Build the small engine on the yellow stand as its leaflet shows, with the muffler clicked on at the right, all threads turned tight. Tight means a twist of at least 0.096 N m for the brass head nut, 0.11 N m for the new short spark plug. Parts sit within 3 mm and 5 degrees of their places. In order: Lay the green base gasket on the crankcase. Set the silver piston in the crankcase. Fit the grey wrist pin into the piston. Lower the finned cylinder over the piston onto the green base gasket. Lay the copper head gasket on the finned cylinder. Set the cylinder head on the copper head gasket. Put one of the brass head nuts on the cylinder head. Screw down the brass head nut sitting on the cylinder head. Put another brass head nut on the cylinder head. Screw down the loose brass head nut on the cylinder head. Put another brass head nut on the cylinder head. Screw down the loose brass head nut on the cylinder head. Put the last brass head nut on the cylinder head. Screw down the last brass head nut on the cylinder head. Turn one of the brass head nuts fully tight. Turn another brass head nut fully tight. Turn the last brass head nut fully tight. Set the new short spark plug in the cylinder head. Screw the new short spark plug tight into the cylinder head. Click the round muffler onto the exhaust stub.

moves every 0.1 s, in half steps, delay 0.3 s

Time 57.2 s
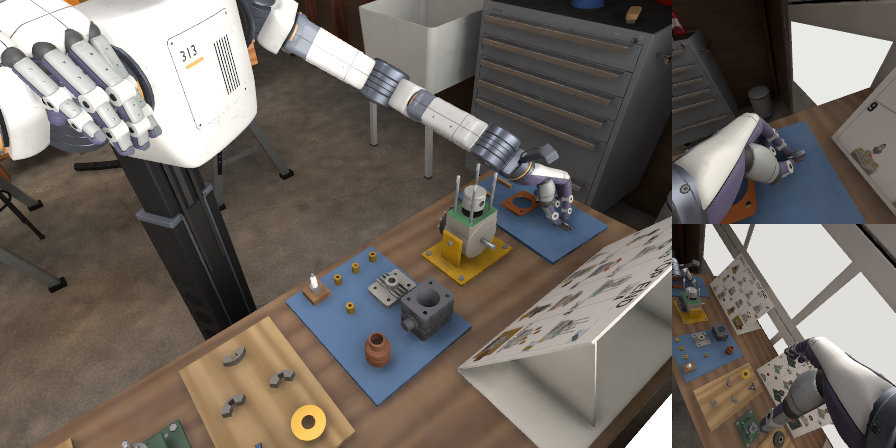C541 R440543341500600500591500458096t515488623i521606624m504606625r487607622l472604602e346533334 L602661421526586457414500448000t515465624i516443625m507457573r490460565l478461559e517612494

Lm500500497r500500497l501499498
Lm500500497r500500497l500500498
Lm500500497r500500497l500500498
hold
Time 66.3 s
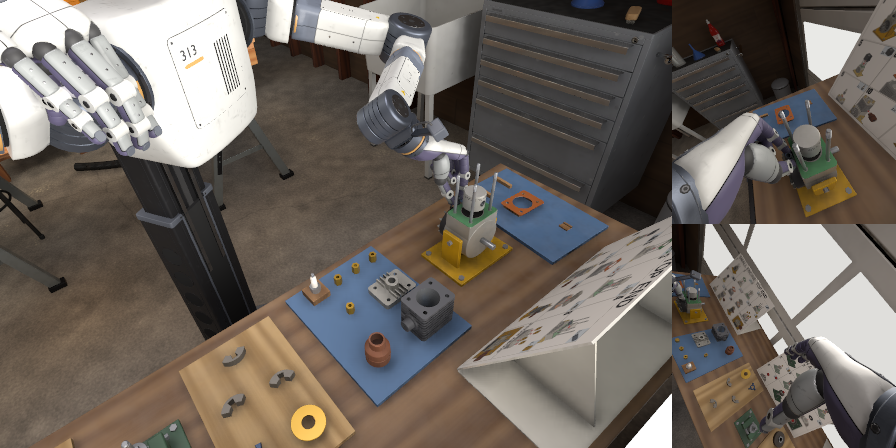C541 R440543341500600500591500458096t515488623i521606624m504606625r487607622l472604602e346533334 L544634414520594472419501442001t515466625i516443626m506456573r490460565l479461559e530588493

Lt501490497m500500497l500500498
Lm500500497r500500497l500500498
L500498500
L500490500m500500497r500499497l500499498
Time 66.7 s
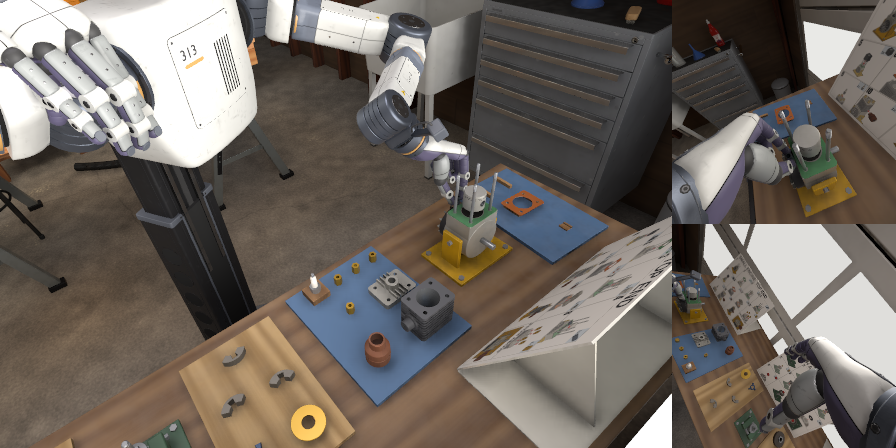C541 R440543341500600500591500458096t515488623i521606624m504606625r487607622l472604602e346533334 L544634414520594472419501442001t515465624i516443626m506456569r490460561l479460555e530588493

L498480502
L498476504m500500497r500499498l500499498
L498476504
L498476502m500499498r500499498l500499498
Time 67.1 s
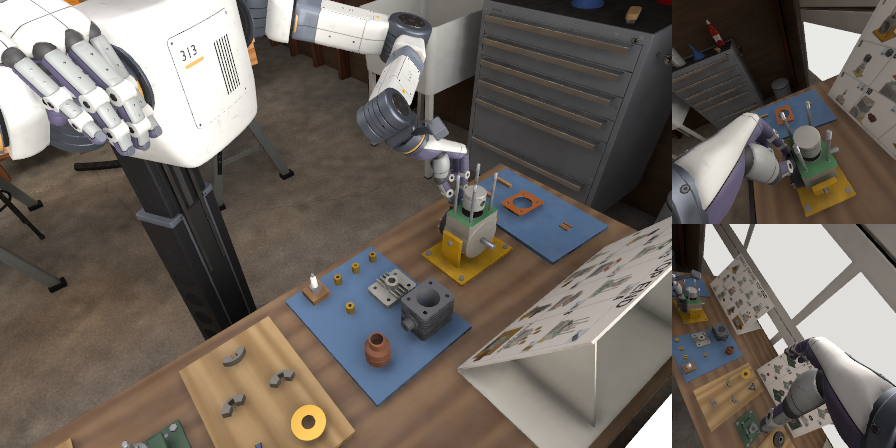C541 R440543341500600500591500458096t515488623i521606624m504606625r487607622l472604602e346533334 L544632414520594472419500442001t515465624i516443626m506456566r490459558l478459553e530587493

L498476502
hold
L500494502
hold
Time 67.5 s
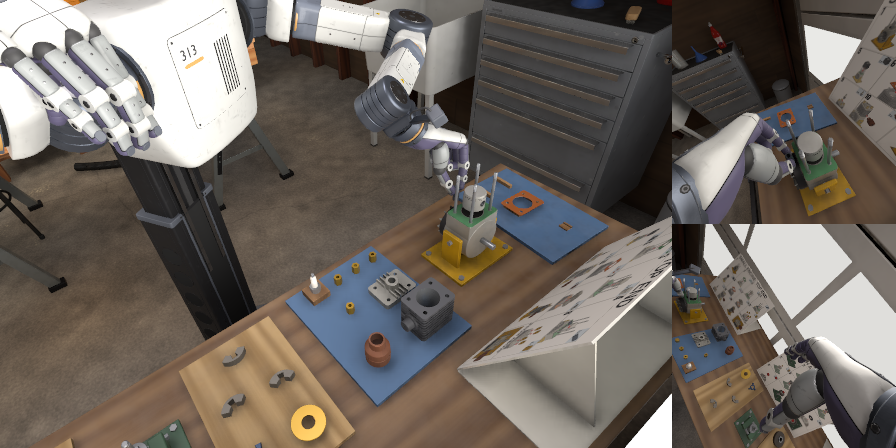C541 R440543341500600500591500458096t515488623i521606624m504606625r487607622l472604602e346533334 L544627414520594472419500442001t515465624i516443626m506455564r490458556l478458551e530585493

hold
L502470498e506482500
L504436500e512454498
L512410502496502500500e514438506
L526404505494502498500e512442516
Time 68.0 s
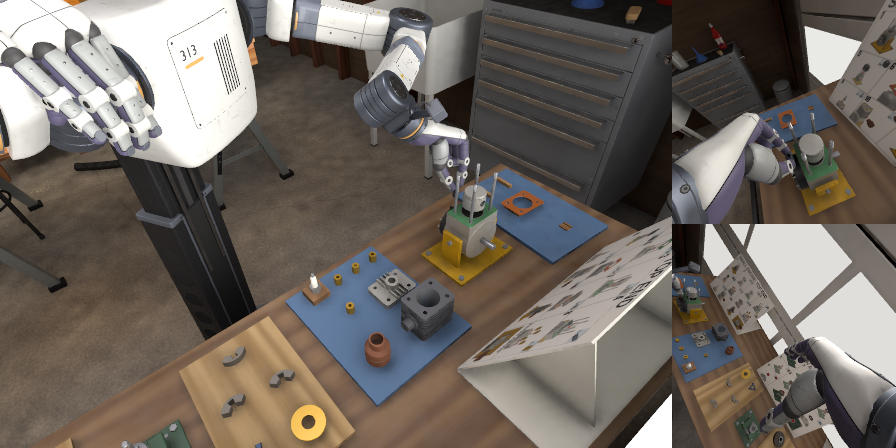C541 R440543341500600500591500458096t515488623i521606624m504606625r487607622l472604602e346533334 L544626415520594473419500442001t515465624i516443626m506455564r490458556l478458551e531584493

L552416511488502492500
L580440518484502488500
L597474521480504487500
L605498521476504487500
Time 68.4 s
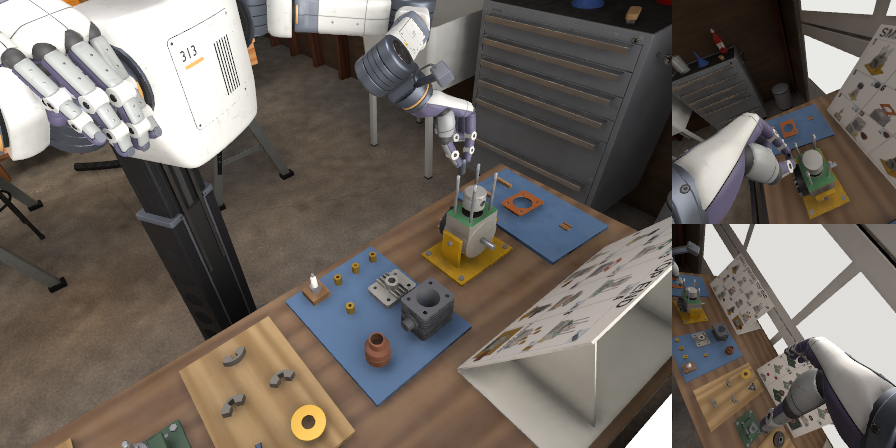C541 R440543341500600500591500458096t515488623i521606624m504606625r487607622l472604602e346533334 L549606415522592468418500443001t515465624i516443626m506455564r490458556l478458551e533573496

L603526523476504485500e488516562
L595546521478502485500
L580572516482502488500
L568588514484502490500
